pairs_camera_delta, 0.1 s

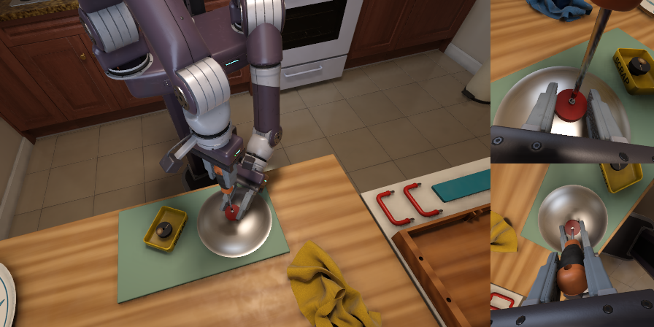R -47 25 544, 6 59 80, -83 -42 37, 32. L -34 124 684, -41 91 0, -86 -39 34, 40. Base. Camera 693, -5 -59 -81

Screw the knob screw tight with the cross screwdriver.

R: position x=+0 y=+2 z=+2 rotation rx=+0.1 ry=+0.1 rz=+0.1 grip=-32 | L: position x=+0 y=+1 z=+2 rotation rx=+0.1 ry=+0.1 rz=-0.1 grip=-10 | base forward=+0 left=+0 turn_left=+0.0
